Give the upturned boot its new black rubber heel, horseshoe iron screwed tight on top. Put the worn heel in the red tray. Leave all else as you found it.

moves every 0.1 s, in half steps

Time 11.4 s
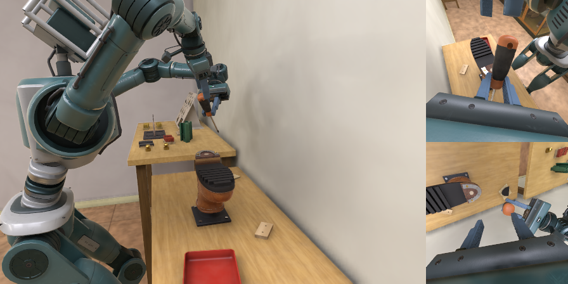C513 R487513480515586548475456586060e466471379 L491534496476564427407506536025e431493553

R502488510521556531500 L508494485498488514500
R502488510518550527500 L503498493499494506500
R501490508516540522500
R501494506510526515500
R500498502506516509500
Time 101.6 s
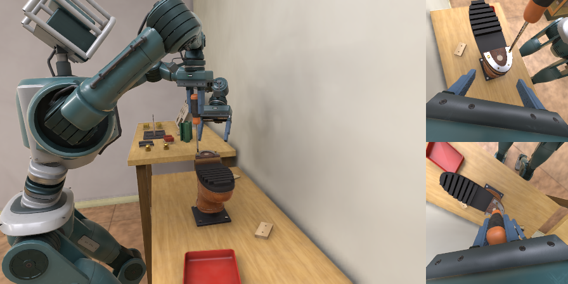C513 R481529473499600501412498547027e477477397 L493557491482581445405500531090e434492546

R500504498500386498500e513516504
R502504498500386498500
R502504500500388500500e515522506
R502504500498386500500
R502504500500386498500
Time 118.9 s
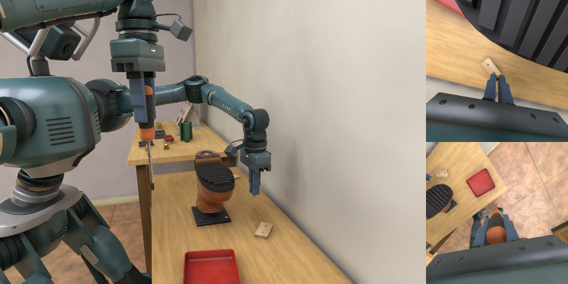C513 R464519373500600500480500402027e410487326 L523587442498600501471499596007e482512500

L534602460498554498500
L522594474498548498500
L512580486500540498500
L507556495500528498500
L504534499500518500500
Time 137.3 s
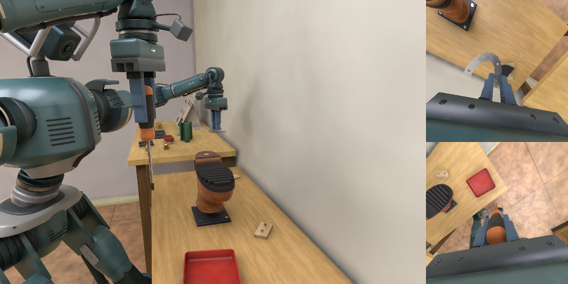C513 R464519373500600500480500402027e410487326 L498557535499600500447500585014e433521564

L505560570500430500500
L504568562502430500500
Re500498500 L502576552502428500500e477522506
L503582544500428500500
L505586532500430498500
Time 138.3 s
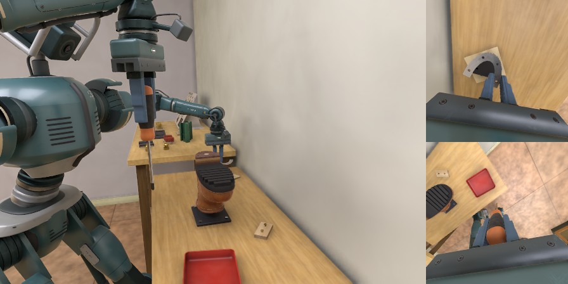C513 R464519373500600500480500402027e410486326 L499599553499600500403499477014e427526566

L500544500500466500500
L500526500500480500500
L500510500
hold
L500498498500500498500
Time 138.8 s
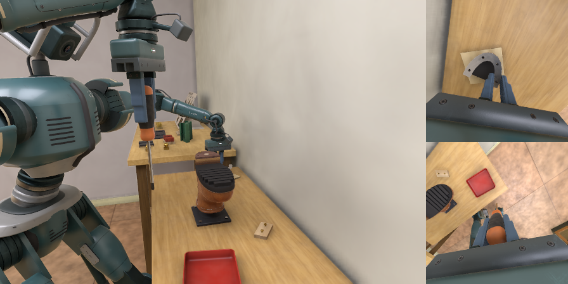C513 R464519373500600500480500402027e410486326 L499604553499600500407499465014e429525566

hold
hold
L499504506
L498510512
L495520517
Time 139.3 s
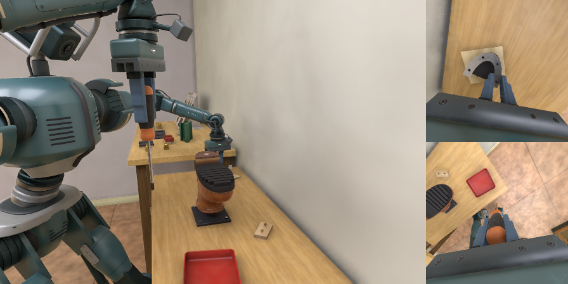C513 R464519373500600500480500402027e410486326 L498605555500600500407500464014e428525566

L494526515500502500500
L497528509
L501526504
L500520500
L500512500
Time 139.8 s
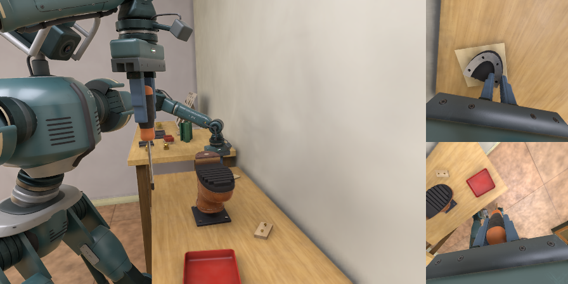C513 R464519373500600500480500402027e410486326 L498611556500600500406500465014e430525565

L500506500
hold
hold
hold
L500498500500500500513
hold
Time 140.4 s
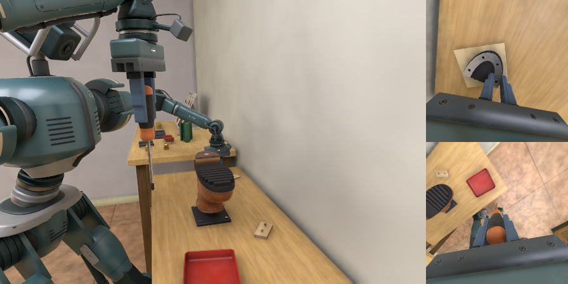C513 R464519373500600500480500402027e410486326 L498612556500600500406500465019e431525565

L500500500
hold
L500498500
L500492500
L500482500
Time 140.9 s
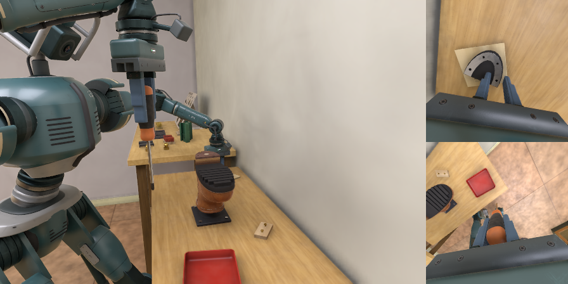C513 R464519373500600500480500402027e410486326 L498611556500600500406500465027e430525565

L500470500
L498446498498512502540
L499416492498532502540
L498394484500548500540
L495390470500554500540
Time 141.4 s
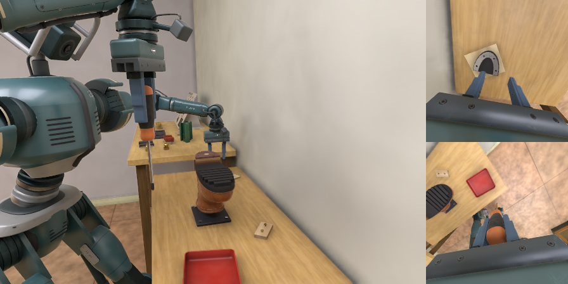C513 R464519373500600500480500402027e410486326 L497591554500600500401500489054e425526567

L491396457500554500537
L491404441500554502500
L488416425500552502500
L488428413500552500500
L487440403500554500500
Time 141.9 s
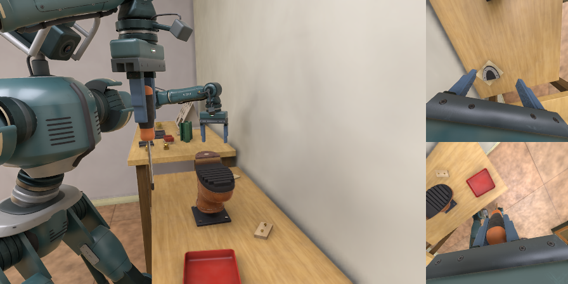C513 R464519373500600500480500402027e410486326 L495568536500600500407500537087e427524567

L484450397500554502500
L483460393498552502500
L483466391498554500500
L485470389500554500500
L484474387500552500500
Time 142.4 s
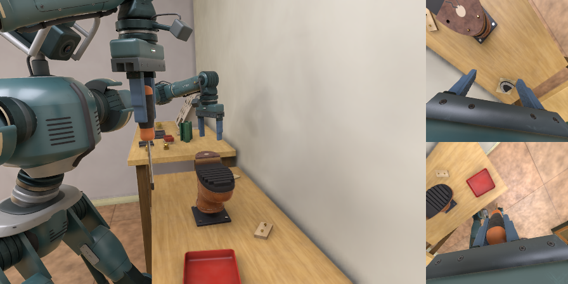C513 R464519374500600500480500402027e410486326 L491559511500600501432499573087e439518562

L484480387498552500500e563460460
L482484387498554502500e564456454
L484490395498548500500e561458448
L488502411500542500500e553474453
L492512438498532500500e537486464
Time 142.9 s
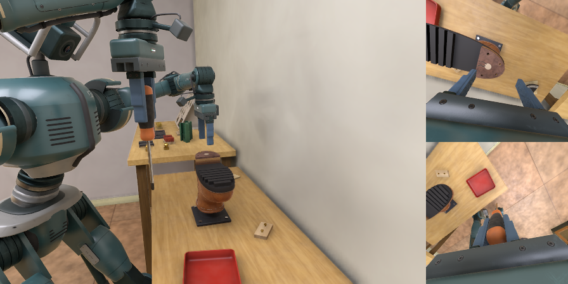C513 R464519373500600500480500402027e410486326 L487556481500600501473499596087e455509550

L495518466498520500500
L498514486498510500500
L499508496
L500502500500500500500
hold
hold
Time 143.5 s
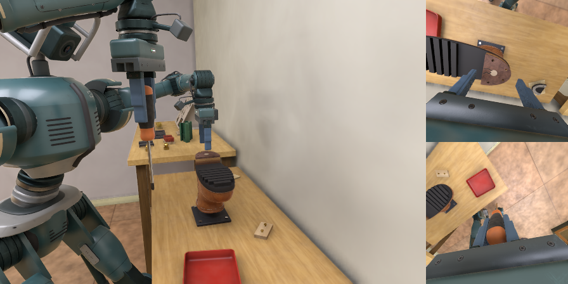C513 R464519373500600500480500402027e410487326 L487559478499600500480499598087e458508547

L502512502
L503524504
L503532504
L500530502
L500522500
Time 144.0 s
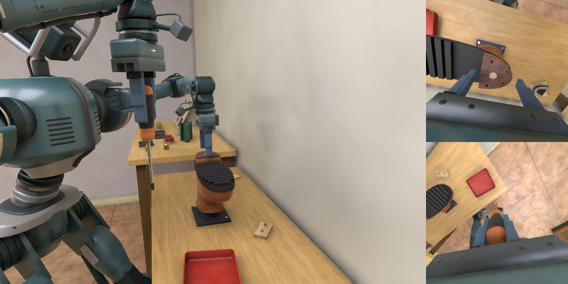C513 R464519373500600500480500402027e410487326 L487564479499600500480499598087e458510548

L500516500
hold
L500502500
hold
L500500500500500500497
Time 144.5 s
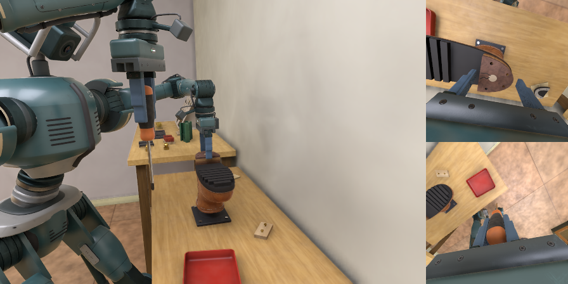C513 R464519373500600500480500402027e410487326 L487566479499600500479500598087e458511548

L500500500
L500500500500500500497
hold
L500500500500500500497
hold
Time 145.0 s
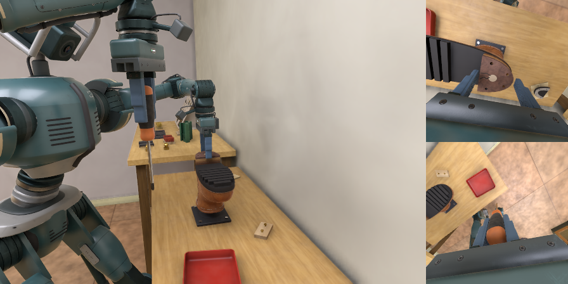C513 R464519373500600500480500402027e410487326 L487567479499600500479500598078e458511548

L500500500500500500497
hold
L500500500500500500497
hold
L500500500500500500497
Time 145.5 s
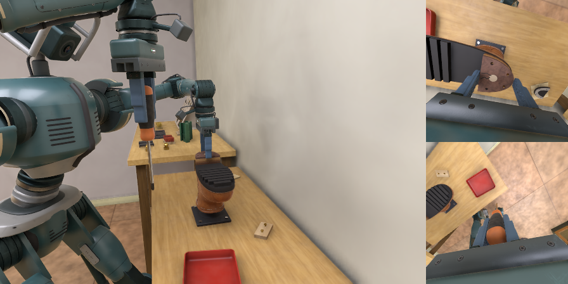C513 R464519373500600500480500402027e410487326 L487566479499600500479500598071e458511548

hold
L500500500500500500497
hold
L500498500
L500494500
L500492500
hold
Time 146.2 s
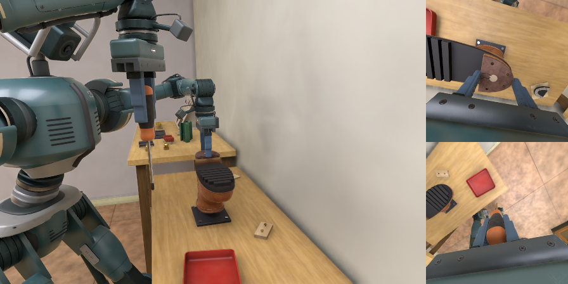C513 R464519373500600500480500402027e410487326 L487566479499600500479500598069e458511548

hold
hold
L500488500
L500474500
L500458500
L499448496500502500500
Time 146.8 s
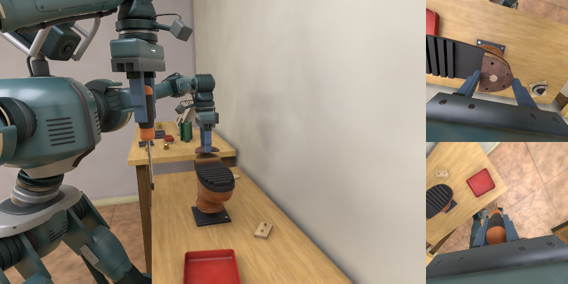C513 R464519373500600500480500402027e410487326 L487561479499600500479500598069e458509548

L500434472500512500500
L499428441500524500500
L500442413500530500500e545450428
L502464396500530500500
L502482386500530500500
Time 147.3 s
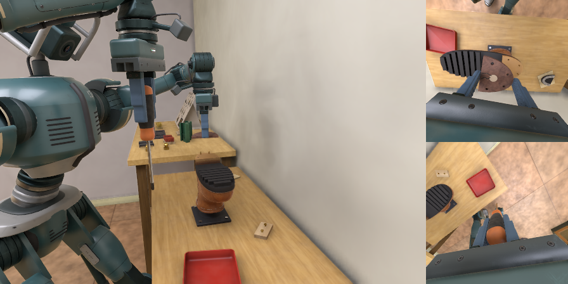C513 R464519373500600500480500402027e410486326 L487546463500600500499500600069e467499534

L500494385500530500500
L500500385500530500500
L500506387498530500500
L502514386498530500500
L503522388498532500500e518498394
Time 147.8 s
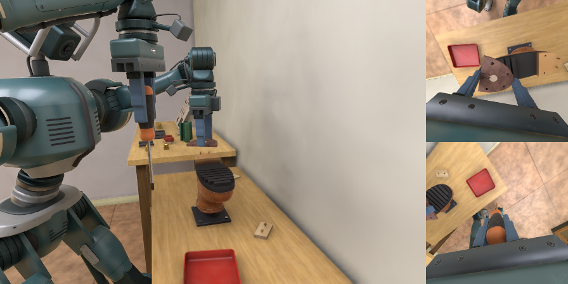C513 R464519373500600500480500402027e410487326 L488546433499600501526500597069e477496506

L501530391500532500500e512506395
L502540394500530498500
L503554400498530498500
L504566408498530500500
L504578420500530500500
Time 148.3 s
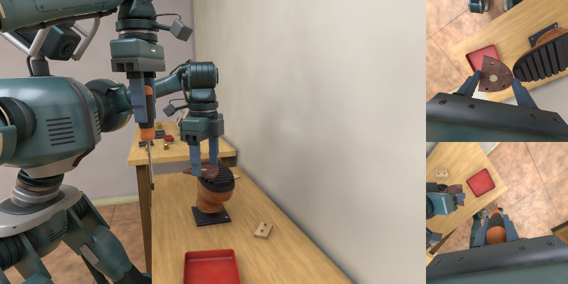C513 R464519373500600500480500402027e410487326 L489558405499600501552500585069e479502479

L504590433500530498500
L504600447498530498500
L504608459498530500500
L504612471500530500500
L503612479500530498500
